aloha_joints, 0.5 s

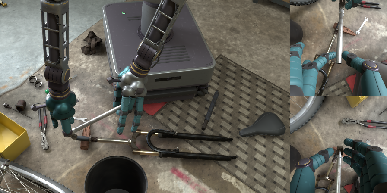R joints 39 99 -17 58 -8 9 144, 499 -533 180, 1 -4 -100, -99 -17 0, 35, tips 0 -33 232, 37 30 235, 0 31 234, -37 29 234. L joints -19 116 -3 67 -18 -8 47, 465 -279 227, 7 -36 -93, -99 -17 0, 15, tips 0 25 231, 37 -130 230, 0 -18 234, -37 -124 232. Torso joints 21. Camera 1372 -420 1402, -62 18 -76, 20 98 7
[-0.332, 2.029, -0.050, 1.175, -0.306, -0.146, 0.820, 0.08, 0.000, 0.025, 0.231, 0.037, -0.130, 0.230, 0.000, -0.018, 0.234, -0.037, -0.124, 0.232, 0.676, 1.720, -0.294, 1.011, -0.145, 0.165, 2.515, 0.17, 0.000, -0.033, 0.232, 0.037, 0.030, 0.235, 0.000, 0.031, 0.234, -0.037, 0.029, 0.234, 0.021]

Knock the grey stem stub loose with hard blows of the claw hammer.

[-0.330, 2.027, -0.049, 1.179, -0.308, -0.148, 0.819, 0.00, 0.000, 0.007, 0.224, 0.037, -0.130, 0.231, 0.000, 0.008, 0.221, -0.037, -0.125, 0.232, 0.786, 1.842, -0.186, 0.745, -0.156, 0.351, 2.396, 0.18, 0.000, -0.033, 0.231, 0.037, 0.030, 0.235, 0.000, 0.030, 0.234, -0.037, 0.029, 0.234, 0.021]
